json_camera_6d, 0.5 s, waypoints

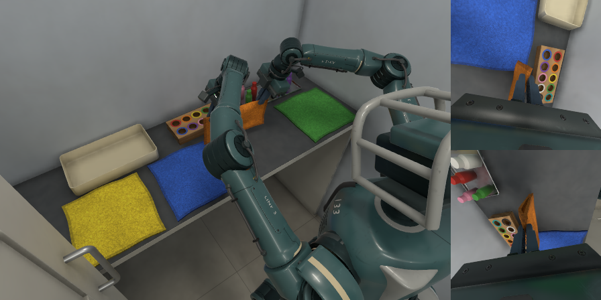R 123 -176 982, -33 54 78, 46 81 -37, 4. L -45 -110 925, -34 54 77, -46 -81 36, 6. Base. Camera 781, -2 -67 -75
{"right": {"position": [0.123, -0.176, 0.982], "rotation": [0.827, -0.234, 0.512, 0.457, 0.809, -0.369], "gripper": 0.004}, "left": {"position": [-0.045, -0.110, 0.925], "rotation": [-0.823, 0.232, -0.518, -0.457, -0.812, 0.362], "gripper": 0.006}, "base": [0.000, 0.000, 0.000]}

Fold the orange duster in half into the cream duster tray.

{"right": {"position": [0.052, -0.165, 0.957], "rotation": [0.875, -0.182, 0.449, 0.345, 0.885, -0.313], "gripper": 0.000}, "left": {"position": [-0.124, -0.114, 0.914], "rotation": [-0.870, 0.186, -0.456, -0.351, -0.884, 0.310], "gripper": 0.007}, "base": [0.000, 0.000, 0.000]}
